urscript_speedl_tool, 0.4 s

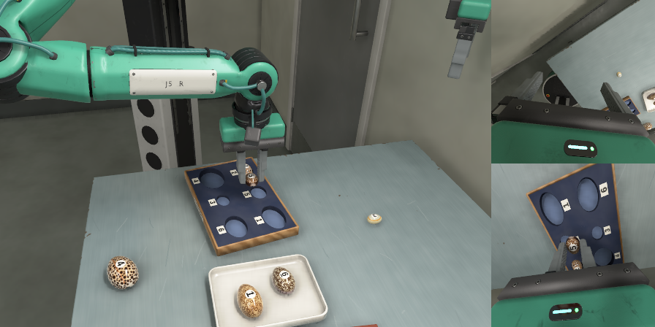R 10 484 649, 0 100 0, -98 0 -18, 25. L 413 303 776, 0 100 0, -50 0 -87, 110. Camera 1412, 0 58 82, 100 0 0

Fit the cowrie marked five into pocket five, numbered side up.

speedl(in_tool([-0.038, -0.038, 0.050, -0.01, 0.00, -0.39]), a=5) # right
rq_move(212) # right
speedl(in_tool([0.000, 0.000, 0.000, 0.00, 0.00, 0.00]), a=5) # left
rq_move(0) # left
